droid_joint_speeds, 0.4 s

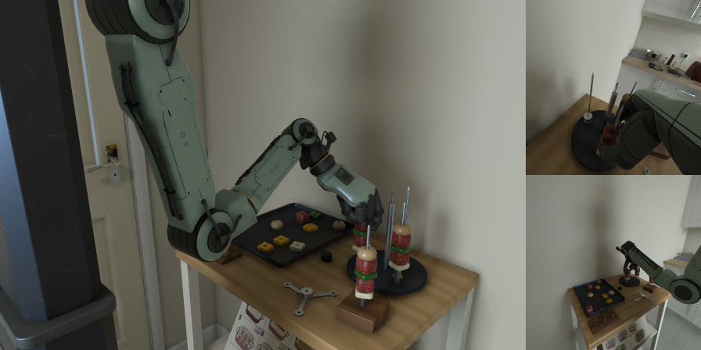R joints -7 7 110 -39 -98 89, 588 -67 139, 35 1 -94, 4 -100 0, 27, tips 20 24 149, 19 89 150, 8 52 81, -14 49 72. Torso joints 791. Base. Camera -253 -614 584, 65 69 -32, 73 -69 -1

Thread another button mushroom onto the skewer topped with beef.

[0.00, -0.03, 0.07, -0.01, -0.03, -0.02, 0.76, 0.000, 0.000, 0.000, 0.000, 0.000, 0.000, 0.000, 0.003, 0.011, 0.000, 0.000, 0.010, 0.000, 0.000, 0.000, 0.000]
